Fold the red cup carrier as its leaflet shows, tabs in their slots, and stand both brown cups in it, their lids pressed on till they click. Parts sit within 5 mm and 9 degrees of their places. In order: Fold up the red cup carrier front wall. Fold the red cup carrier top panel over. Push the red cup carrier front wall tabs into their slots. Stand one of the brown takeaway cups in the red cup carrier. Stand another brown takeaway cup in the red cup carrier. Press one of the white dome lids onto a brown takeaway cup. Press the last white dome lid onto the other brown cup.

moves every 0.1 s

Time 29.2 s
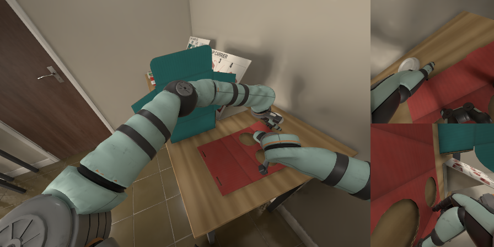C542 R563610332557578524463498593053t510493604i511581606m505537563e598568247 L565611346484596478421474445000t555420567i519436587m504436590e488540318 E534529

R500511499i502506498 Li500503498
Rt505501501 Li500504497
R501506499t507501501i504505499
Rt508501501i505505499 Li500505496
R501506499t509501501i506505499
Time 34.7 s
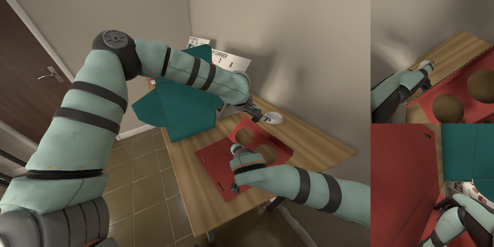C541 R539611320557578525462498592057t508492604i512587605m505537563e589573253 L544589338497599487419490442000t555420567i519439585m505433590e460511319 E534529

L473493492500499499500
Rt519499500i506500501 L473496492i500499501m499505500
L479499494
Rt519500500 L490501498m500503502
Rt511502501i502497501
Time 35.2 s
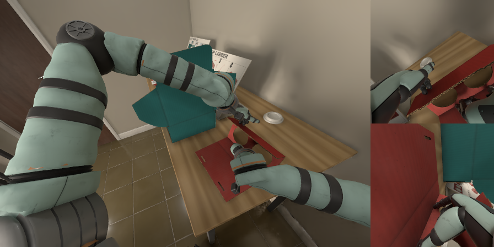C541 R540611321557578526461498592058t510491604i514588604m505537563e590573254 L534587334499599488420492441000t555420567i519439586m504438588e450507318 E534529

Rt505512503i500488503m500500498 Lm500500503
R500500501500500500500t504516503i500484503m500500497 L499502501500500500500m500499504
Rt504514503i501486503
Rt504511502i501489502m500500497 Lm500497504
Rm500500497 Lm500497504
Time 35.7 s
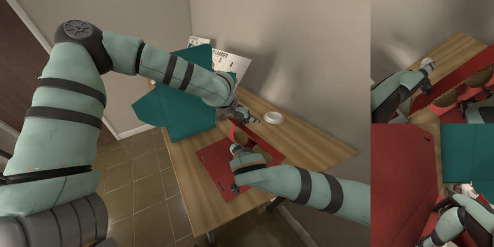C542 R539610320556578527460497592046t509500605i513580606m506537559e589573253 L533586333499599488419492441000t555420567i519439586m504439589e449507317 E534529

Lm500496504
R500499500500500500500m500500497 Lm500496504
hold
Rm500500497 Lm499497504
Lm499497503
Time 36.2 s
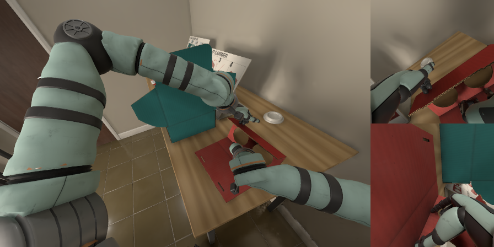C542 R538610320556578527460497592041t510503606i513575607m506537555e589573253 L533586333499599488419492441000t555420567i519439586m504436590e449506317 E534529

R500499499m500500498
Rm500501498
R500499500
hold
L501504501499499501500m500499502
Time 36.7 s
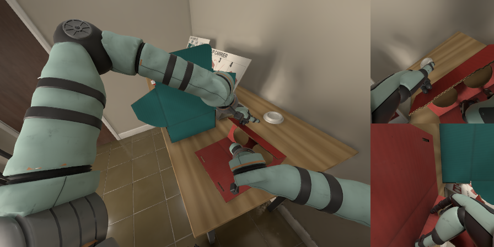C542 R538609320556578527460497592039t511504606i513573607m506538552e589573253 L533586333499599488419492441000t555420567i519439586m504435591e449506317 E534529

Rt502498500i500503500m500500502 L514507506498497503500m500500502
Rt502491499i500510498m500500505 L528512511497495505500
Rt502487498i500513497m500499508 L534517512496495506500
Rt502488497i500510497m500499507 L535520512495497507500
Rt501491497i499510497 L535521513494500507500m500501501
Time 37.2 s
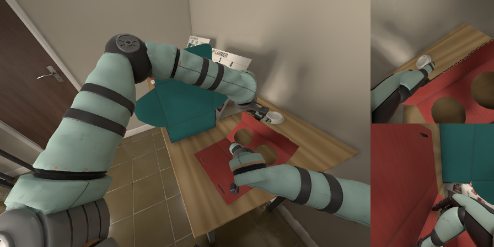C542 R538609320556578527460498592053t512494604i513582606m506537560e588572253 L547592339491598482424481437000t555420567i519439586m504434592e466514318 E534529

R500498499t501494498i500509497m500500503 L533521513494501507500m500502499
R502495499499502500500i500505498 L520513507496500504500m500502498
R502492497t500500501i500501500 L507504501499500501500m500501498
R485493488501500497500t500502501 L500499498499500502500
R467496479503498493500 L499499499497500504500
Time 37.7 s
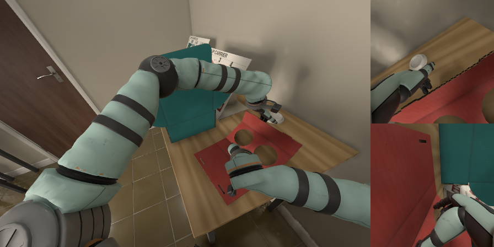C542 R534607316559576527461498592060t513489603i513588604m506537563e587572254 L555598343482595474426469440000t555420567i519439586m504436590e478525319 E534529

R459499476503498491500 L500499500496501505500
R459500477503498490500e466513513 L500499499495501505500
R460500476504498490500e464515511 L500499499495500505500
R460500476504498491500e462519506 L500499499496501506500
R464503478503498492500e464521502 L500498499496501506500
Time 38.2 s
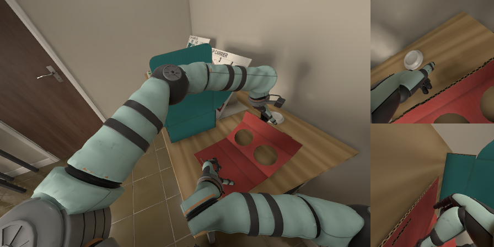C542 R513607303570563535457498590060t513490604i513588604m506537563e568582259 L555598343472589465429456445000t555420567i519439586m504436590e483530318 E534529

R471507481502498494500e470518499 L500498498496501505500
R483513488501499496500e484510499 L500499499496501505500
R494515495 L500498499496500505500
R499510498 L500499498498500504500
Rt506501501
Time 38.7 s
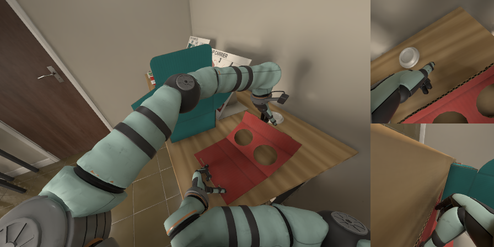C542 R507612300573558537456498590060t506490603i508589603m506537563e558588259 L555598343464584460433447448000t555420567i519439586m504436590e490535316 E534529

Rt509501501i506499501 L499500500500500500500
Rt510501501
Rt512501501i507498501
R501505499t513501502i508498502
Rt515502502i509498502
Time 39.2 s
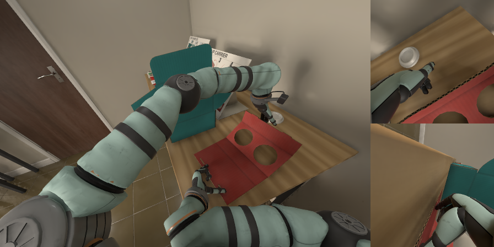C542 R507612300573558537456498590060t506490603i509589603m506537563e558588258 L555598343465584460433447448000t555420567i519439586m504436590e490536316 E534529

Rt516502502
Rt518502501i511497502
Rt519502501 L491499496e490501508
Rt520503501i512497502 L477499490500499500500e470493517
Rt520503501 L468499486500498500500
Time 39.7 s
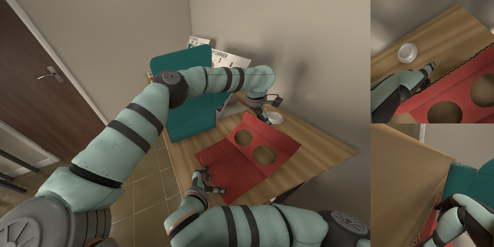C542 R507612300573558537456498590060t508490603i510588604m506537563e558587259 L549598340465585460433447447000t555420567i519439586m504436590e483534320 E534529

Rt521503501i512497502 L465498484500498500500
Rt521504501 L466499484499498500500t499500500
Rt522504501i512497502 L468498486
Rt523504501i513497502 L472492488500499500500t499500501
Rt523505501i513496502 L476486489501499499500
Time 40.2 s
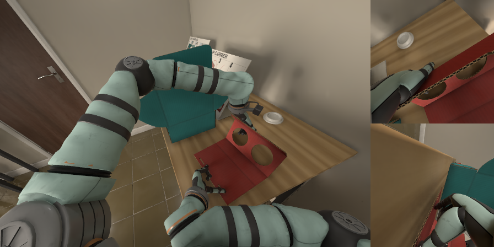C541 R507612300573557537456498590060t509490603i511588604m506537563e558587259 L533596332467585460434449445000t554420567i519438586m504436590e463525324 E534529

L480480491501500498500
Rt523505501 L482476492502500497500
Rt515504502i508497502 L481477491503499496500
Rt507508503i503493503m500500498 L477482489504499495500
Rt505513503i502488503m500500497 L474486487505500495500i500501499
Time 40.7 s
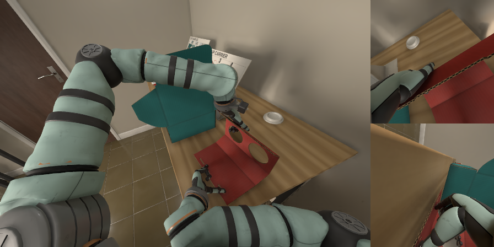C541 R507612300573558537456498590059t506491603i509588603m506537562e558587259 L522586326474590466431458441000t553420567i519438586m504436590e447516322 E534529

Rt505515504i503486504 L472491486504500495500t501500500
Rt506512504i504488504m500500497 L471495486503500495500
Rt507506503i504490503m500500497 L471498486503499496500e467497492
Rt508503502i504493503 L472502486504499496500i500501500
Rt508501501i504495502m500500497 L473504487504499496500
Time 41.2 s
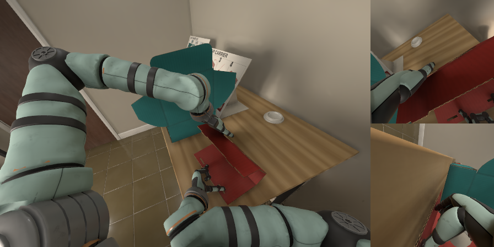C542 R506612300572558537456497590055t504495604i509587604m506537557e558588258 L507585318483595473428470437000t554420568i519439585m504435590e427514317 E534529

Rt508500501i504497502 L473507487504499496500m500502499
Rm500500499 L473511487504500496500
Rt508499501i504498501m500500501 L480509490503500496500
Ri504498501m500500502 L491503495
Rm500500503 L498500499500499500500m499501500
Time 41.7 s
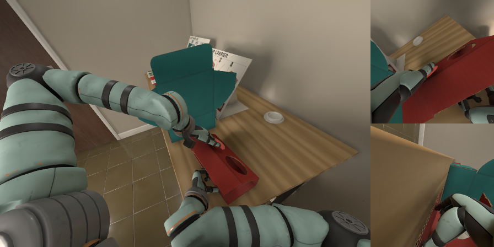C542 R507612300572558538456497590055t504494604i509587604m506537557e559587259 L497589313490597479427478436000t554420568i519439585m505436590e414518313 E534529

Rt508499501i504499501
Rt508498501m500500502
L510495505499500502500m499502500
Ri504499501m500500501 L527489514496500505500
Rm500500501 L541486520494500507500
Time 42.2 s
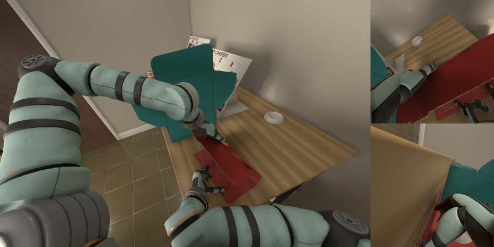C542 R507612300572558538456498590056t504494603i509587604m506537560e559587259 L505586317484595474428471437000t554420568i519439585m504437590e421516316 E534529

L545487521494500506500
L544494521495500505500i500499500
L543506520495500506500m501499500
L543513519496500505500t501501500e555509507
L545515519497501505500
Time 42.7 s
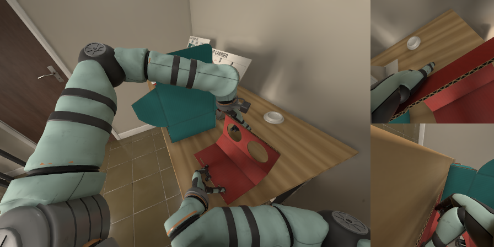C542 R507612300572558538455498590056t504494603i509587604m506537560e559587259 L527588329473590465432456441000t555420567i519438585m504437590e449516322 E534529

Rm500500501 L547512516498501505500t500500499m500499500
L551509512500500504500
L554507510502500504500t499499500
L555507509503500505500
L542506505503500504500
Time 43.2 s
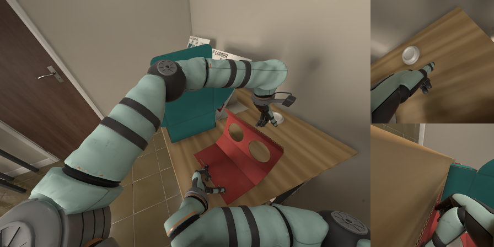C542 R506612300572558538456498590056t504494603i509588604m506537561e558587258 L554593337463586465437449442000t554420567i519438585m504436590e483528318 E534529

L520502501
hold
L500499499
hold
hold
hold
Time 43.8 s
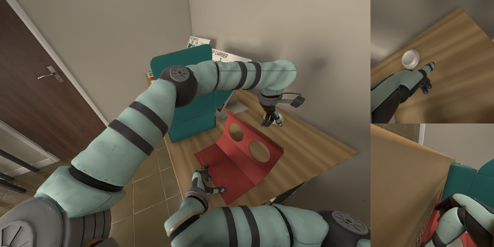C542 R506612300572558538455498589056t504494603i509588604m506537561e558587259 L557594337463587466437450441000t554419567i519438585m504436590e489531316 E534529

L501500500
hold
hold
hold
Lt503503501i500499502
Lt514522511i500489508m500494503
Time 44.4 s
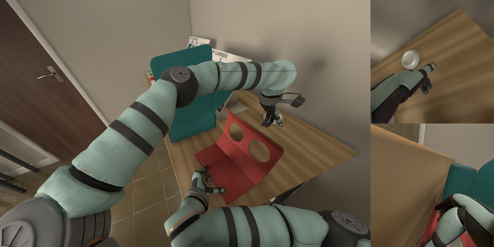C542 R506612300572558538455498589056t504494603i509588604m506537561e558587259 L557594337463587466437450441000t556421568i519437587m504436590e489531316 E534529

Lt511553525i499470510m500482505
Lt488579529i499458503m500468504
Lt452588514i499464496m499465501
Lt448563500m499472495
Lt464536489m500484495
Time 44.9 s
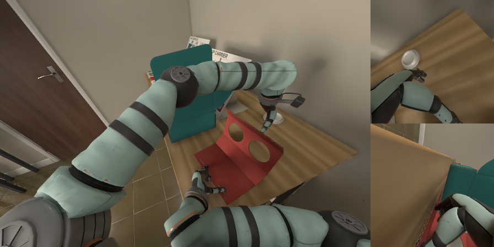C542 R506612300572558538455498589056t504494603i509588604m506537561e558587259 L557594337463587466437450441081t522523596i518390591m503394593e489531316 E534529

hold
hold
hold
Lt498501498
L499499498500502500500t499495504i500508506m500506505
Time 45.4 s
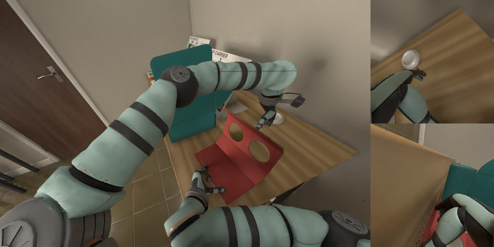C542 R506612300572558538455498589056t504494603i509588604m506537561e558587259 L557594337463587466437450441081t513531589i518390590m504390591e489531316 E534529

L499498496500505500500t499490508i500513509m500511509
L499497495500507500500t500489508i500508505m500511508
L498497495500507500500t500492506i500506504m500506504
L498497495500507500500t500498502m500501499
L498497495500507500500t500491504i499513505m500505501
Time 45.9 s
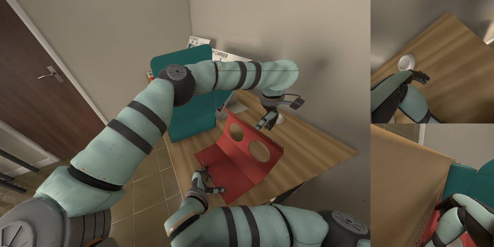C542 R507612300572558538455498589056t504494603i509588604m506537561e559587259 L557593335459587471429450450081t513519599i518402599m504401599e488530316 E534529

L498497495500508500500t500504497i500501501m500501501
L499497495500508500500t500501499i500498499
L499497495500507500500t500490503i500505502m500503501
L498498495499507500500t500501500i500498499m499500500
L498498495499507500500t500499500i500501500m500501500
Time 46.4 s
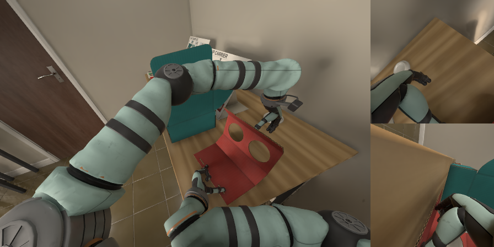C542 R506612300572558538455498589056t504494603i509588604m506537561e558587259 L556592333456587477423450460081t513514601i518408602m504404601e486530317 E534529

L498497495500507500500t500506498i500495498m500498500e501497499
L494496494500506500500t500503499
L488495492
L482494490500503500500
L477493486500504500500
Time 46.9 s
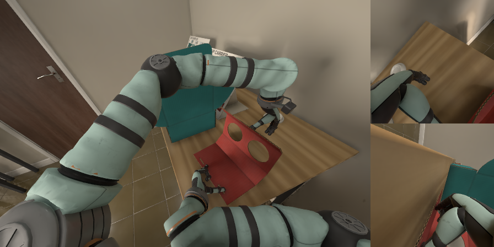C542 R506612300572558538455498589056t504494603i509588604m506537561e558587258 L549589328454587482419451468081t513519599i518403600m504402601e480525318 E534529

L474493484500505501500
L474494484499506501500
L475497484499506500500
L475501484499505500500
L476503485500505501500
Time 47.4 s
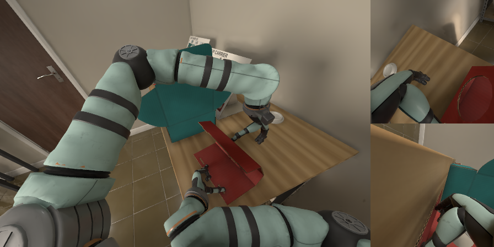C542 R506612300572558538455498589056t504494603i509588604m506537561e559587258 L536589319453587487416451476081t512519599i518403600m504402601e467519321 E534529

L477506486500505500500t501501499
L479508486499505500500
L480510487499505500500
L482512488500505499500
L483514488500505498500t501500500
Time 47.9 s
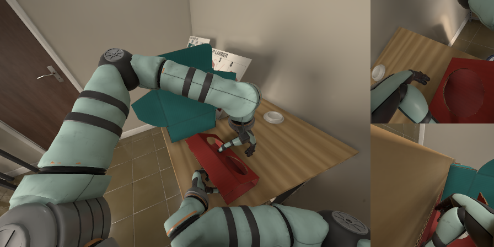C542 R506612300572558538455498589056t504494603i509588604m506537561e559587259 L525594312453588492413452485081t513520598i518403600m504402601e457520323 E534529

L487510491500504499500t502500500
L494504496
Lt501500500
hold
Lt501500500
R502501498498499500500i504499501
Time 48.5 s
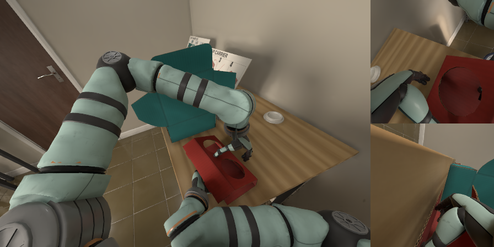C542 R507612300572558538455498589056t504494603i509588604m506537561e559587259 L522597310453588493413453487081t514519598i518403600m504402601e455521324 E534529

R502494494498497500500t508497501i504500501
R493491488497496504500t508496500i504501500m500500501 L500500499500500499500
R475492482494498511500e487503499 L499501498500501498500e499500500
R470493482492500515500t502498500e485494505 L499502497501501498500
R478495487492500515500e496485508 L499503497501500498500
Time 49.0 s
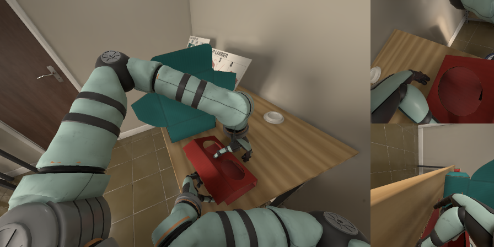C542 R497609292560572534452499588060t513490603i513589604m506537562e555588258 L522598310455589494412454488081t514520598i518403600m504402601e454521323 E534529

R487497492493500516500e506482508 L500504499500500498500t500500501
R490496494493500516500e510482507 L501503499
R490496493492500516500e509489504 L501503499500500499500t499499501
R490496493492500516500e509499500 L500503499500500498500t498498501
R492497495492500516500 L499503499t498497501
